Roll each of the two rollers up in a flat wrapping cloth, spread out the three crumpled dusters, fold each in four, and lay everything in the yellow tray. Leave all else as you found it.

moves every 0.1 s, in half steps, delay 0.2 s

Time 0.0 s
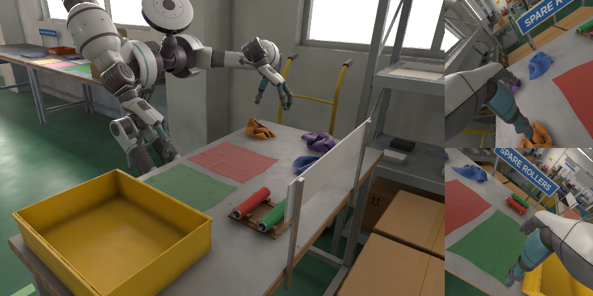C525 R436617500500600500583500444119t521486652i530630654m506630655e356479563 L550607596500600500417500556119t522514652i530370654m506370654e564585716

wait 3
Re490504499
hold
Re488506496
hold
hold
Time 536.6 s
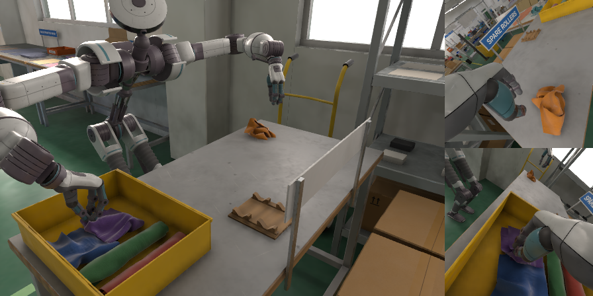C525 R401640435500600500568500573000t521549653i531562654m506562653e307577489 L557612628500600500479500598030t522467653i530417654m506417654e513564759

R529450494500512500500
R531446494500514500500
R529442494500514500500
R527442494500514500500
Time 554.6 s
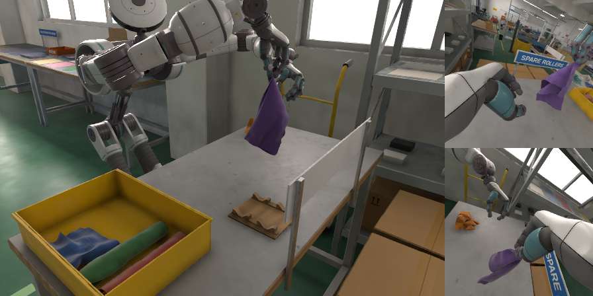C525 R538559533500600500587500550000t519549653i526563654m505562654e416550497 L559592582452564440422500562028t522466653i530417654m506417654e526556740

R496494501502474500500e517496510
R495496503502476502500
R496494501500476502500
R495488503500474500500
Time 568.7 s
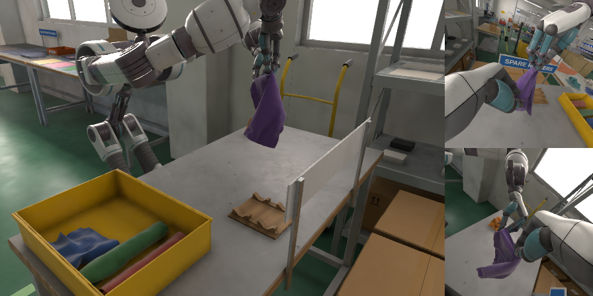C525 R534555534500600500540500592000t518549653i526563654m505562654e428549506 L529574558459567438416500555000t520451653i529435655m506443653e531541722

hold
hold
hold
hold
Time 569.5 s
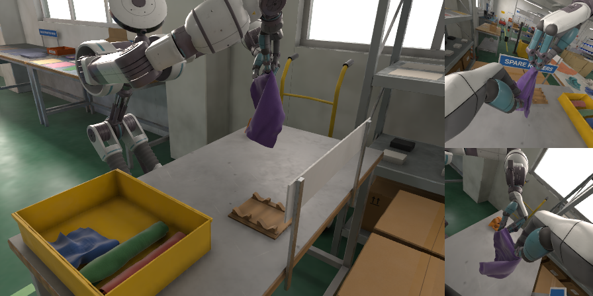C525 R534555534500600500540500592000t518549653i526563654m505562654e428549506 L529574558459567438416500555000t520451653i529435655m506443653e531541722

hold
hold
hold
hold
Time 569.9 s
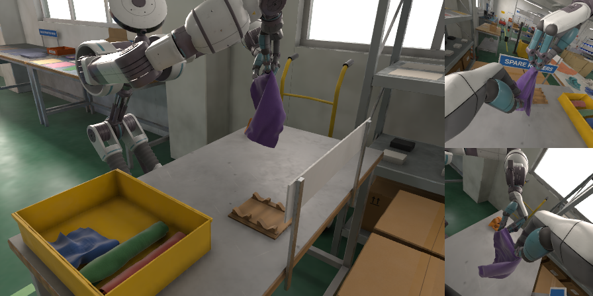C525 R534555534500600500540500592000t518549653i526563654m505562654e428549506 L529574558459567438416500555000t520451653i529435655m506443653e531541722

hold
hold
hold
hold
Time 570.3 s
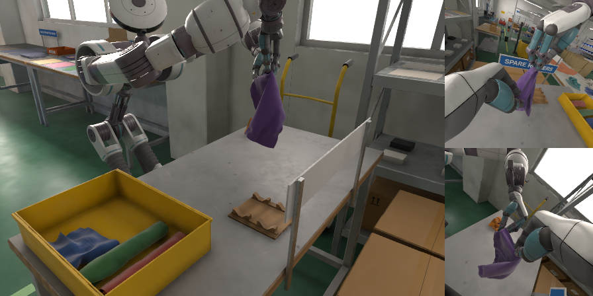C525 R534555534500600500540500592000t518549653i526563654m505562654e428549506 L529574558459567438416500555000t520451653i529435655m506443653e531541722

hold
hold
hold
hold
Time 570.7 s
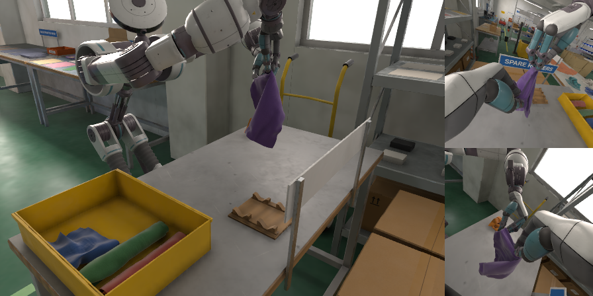C525 R534555534500600500540500592000t518549653i526563654m505562654e428549506 L529574558459567438416500555000t520451653i529435655m506443653e531541722

L510492503503500496500
L521484507505502495500
L533472511507504495500
L543466514511506493500e500498498
L549460513513506492500e505506493
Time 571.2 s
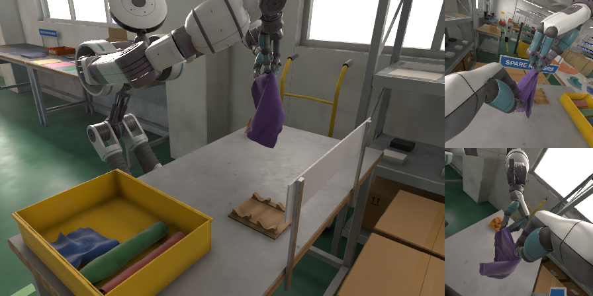C525 R534555534500600500540500592000t518549653i526563654m505562654e428549506 L531572559460569439417500555000t520451653i529435655m506443652e531541722

L553458509514506490500
L552454501516506488500
L549450493518506486500
L549448484518504484500
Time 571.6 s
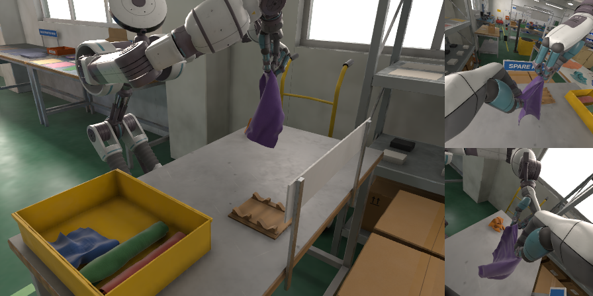C525 R534555535500600500540500592000t518549653i526563654m505562654e428549506 L541565562462576447419500559000t520450653i529435655m506443652e531541721

L543450482518504484500e499456449
L528468488e497466465
L511488495505500497500e498486488
hold
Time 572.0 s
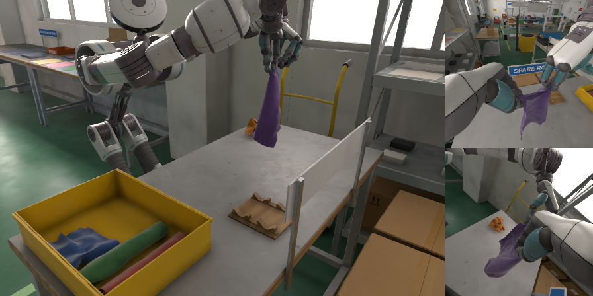C525 R534555534500600500540500592000t518549653i526563654m505562654e428549506 L551555560468585459421500562000t520450653i529435656m506443652e532533711

hold
hold
hold
hold
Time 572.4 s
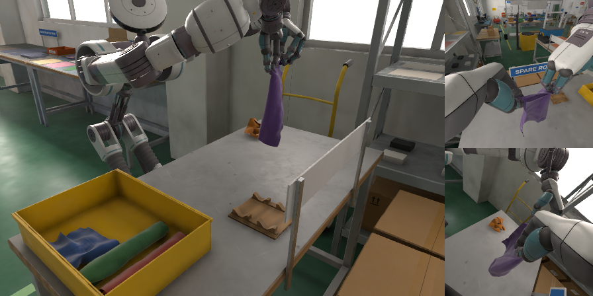C525 R534555535500600501540499592000t518549653i526563654m505562654e428549506 L553553560469587461421500562000t520450653i529435656m506443652e532531710

hold
hold
hold
R497500494500506502500
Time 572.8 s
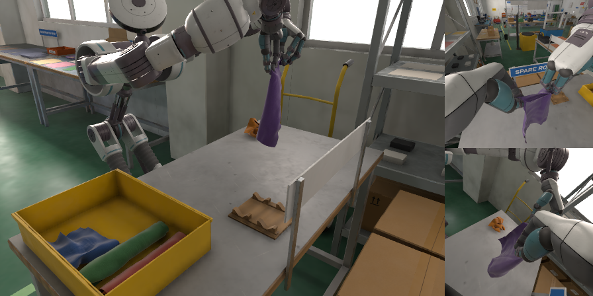C525 R534555534500600501540499592000t518549653i526563654m505562654e428549506 L553553560469587461421500562000t520450653i529435656m506443652e532531710

R492502485501512504500t506522491i503486494m501495497 L502498500502500498500e505510495
R485504476503520505500t504505497i503501499m501507499 L504498499503500496500e507514491
R482506467503526505500t503489500i502516502m501513500 L506498497503500496500e508514489
R477506461505530505500t502484501i501519501m500514500 L506496497505500497500
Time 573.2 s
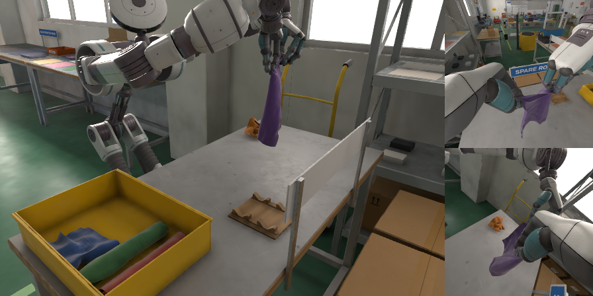C525 R534555533499600501543500590000t519549653i527563654m505562654e427549505 L553553560469587461421500562000t520450653i529435656m506443652e532532709

R477506463505532507500i501516500m500514501 L506494499
R477506463505534507500i501507499m500508501 L504494499505500497500
R477506463505534507500 L504496499505500497500
R477508463507532507500 L506496497505500497500
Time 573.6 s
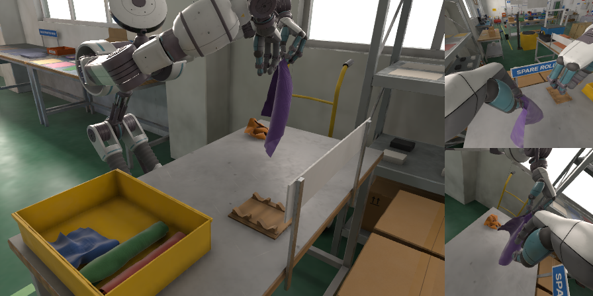C525 R529556526495600505561499579023t522536653i530581655m506579654e419551499 L554553560471589463421500562000t520450653i529435656m506443652e533533707

R479510463507532505500 L506496497505500497500
R482514471509532505500e455510476 L506496497505500497500
R483516477513532506500e457512476 L506496499505500497500
R484520484516530504500e455518478 L506496499505500497500
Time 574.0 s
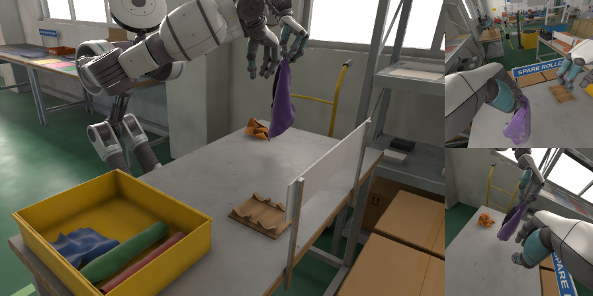C525 R525557519492599511578500563028t522534653i530583654m506582655e411553494 L556552559473590466421500562000t520450653i529435656m506443652e533532705

R486526486516530502500 L506498499505500497500
R486524486516530502500 L506494497505500495500
R486524484516530504500i500499500 L506496497505500495500
R486524484516530504500 L506496499505500497500
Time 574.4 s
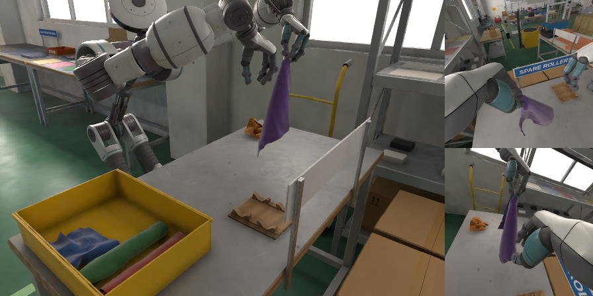C525 R522561515492597522590497543028t522534653i530583654m506582655e401557489 L557551559476592469421500562000t520450653i529435656m506443652e533530703

R486526486516530502500 L506496499505500497500
R484526488516530502500 L506496499505500497500
R484524486518528502500e452516485 L506496497505500497500
R484526486518528504500 L506496497505500497500
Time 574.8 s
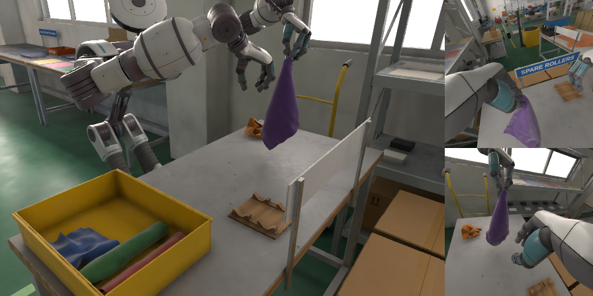C525 R519566513496594535597496522028t522533653i530582654m506582655e392562485 L559550559478594472421500562000t520450653i529435656m506443652e532529701

R486524488516530504500 L506496499505500497500
R486524488516530502500 L506496499505500497500
R487526490516530500500 L506496499505500497500
R491532495516530498500 L506496497505500497500
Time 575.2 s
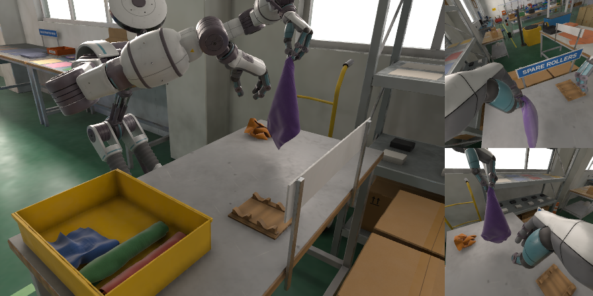C525 R516571510501589545600498504028t522533653i530582654m506582655e383565482 L560550559480595475421500562000t520450653i529435656m506443652e532528699

R496536499517530496500 L506496497505500495500
R500538502517528494500 L506496497505500495500
R503540506517528492500e454520496 L506496499505500497500
R503538508517528490500 L506496499505500497500e506510489
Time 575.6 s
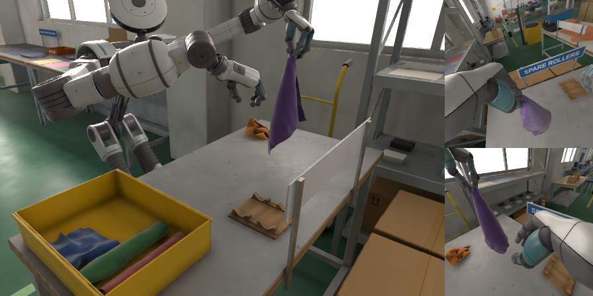C525 R515577509513583555598499479028t522533653i530582654m506582655e373570480 L562549558483596478421500562000t520450653i529435656m506443652e532526697

R503540510517528490500 L506496499505500497500e508516487
R503540508517528492500 L506498499505500497500e504506488
R503540508517530492500 L506496497505500497500e497492492
R503540508517530490500 L506496497505500497500
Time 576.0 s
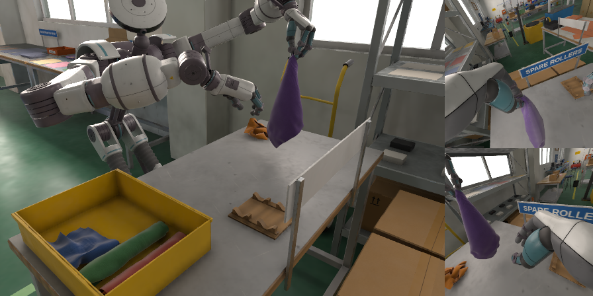C525 R516585511529574561591497460028t522533653i530582654m506582655e364574479 L563548558485597482421500562000t520450653i529435656m506443652e533527695

R503540510516528490500 L504496499505500497500
R503534508513524492500 L504496499505500497500
R503530508513522494500 L506498499
R503522506511516495500 L506500499502500498500
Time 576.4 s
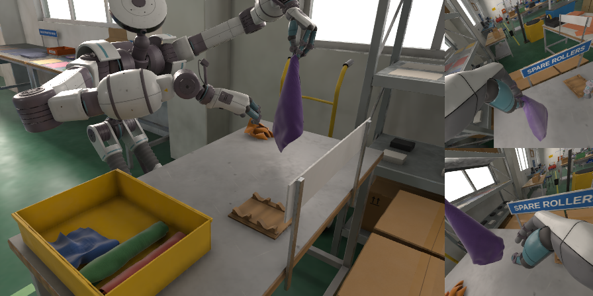C525 R517593513546564561581498441028t522533653i530582654m506582655e357578479 L564547558488598485421500562000t520450653i529435656m506443652e532526693

R501516506506510497500
hold
L500498500
hold
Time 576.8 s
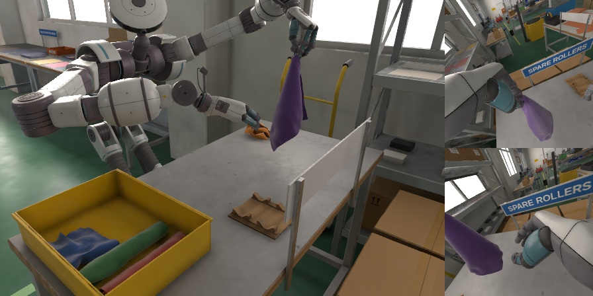C525 R518597514555558560573500432028t522533653i530582654m506582655e355582479 L565547558489598486421500562000t520450653i529435656m506443652e532525692

hold
hold
hold
hold
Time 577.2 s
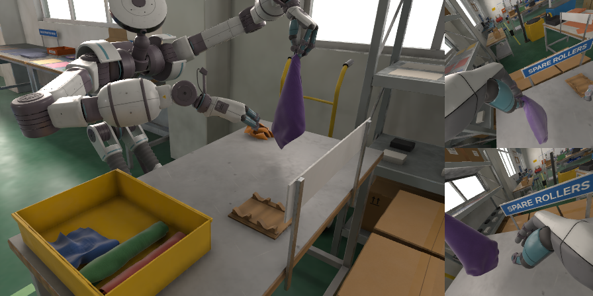C525 R518597514556558560573500432028t522533653i530582654m506582655e355582479 L565547558489598486421500562000t520450653i529435656m506443652e532525691

hold
hold
hold
hold
